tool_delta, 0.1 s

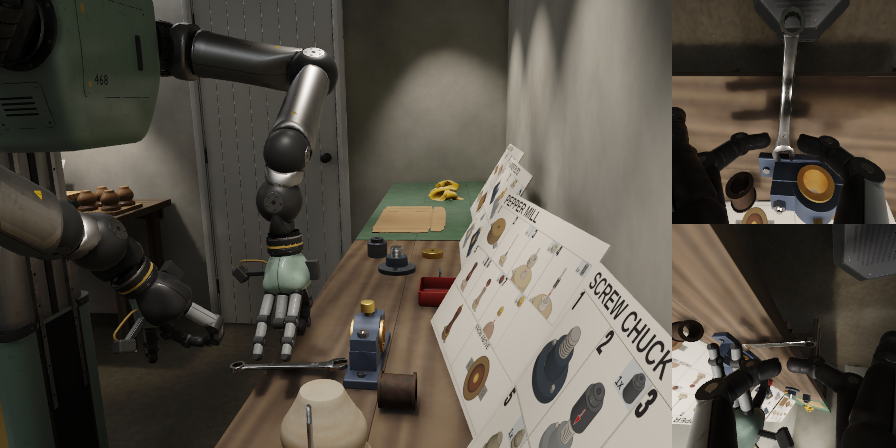R -213 347 782, 46 81 37, -84 27 47, 5, tips 0 -12 129, 23 102 129, 0 10 131, -23 101 131. L -83 376 857, 6 99 -9, 28 6 96, 27, tips 0 23 129, 23 -103 129, 0 -22 131, -23 -102 129. Base. Camera 435, -1 21 98, 100 4 0

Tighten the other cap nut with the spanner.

R500500500500500500499t500500500i500500500m500500500r500503497 L506500506499500500501t500500499i500500500m500500500r500500500 B500500500
